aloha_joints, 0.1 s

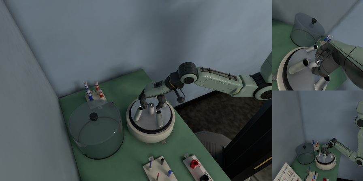R joints -14 -8 117 -6 -70 11, 519 105 948, 3 2 -100, 100 5 3, 42, tips 19 25 149, 31 87 150, 8 87 150, -13 49 76. Torso joints 792. Base. Camera 448 626 1669, 18 -63 -76, -97 -26 -2
[-0.237, -0.132, 2.034, -0.108, -1.229, 0.190, 0.37, 0.019, 0.025, 0.149, 0.031, 0.087, 0.150, 0.008, 0.087, 0.150, -0.013, 0.049, 0.076, 0.792, 0.000, 0.000, 0.000]

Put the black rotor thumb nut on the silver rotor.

[-0.230, -0.093, 2.084, -0.102, -1.315, 0.161, 0.42, 0.020, 0.022, 0.149, 0.030, 0.089, 0.150, 0.008, 0.089, 0.150, -0.013, 0.048, 0.079, 0.792, 0.000, 0.000, 0.000]
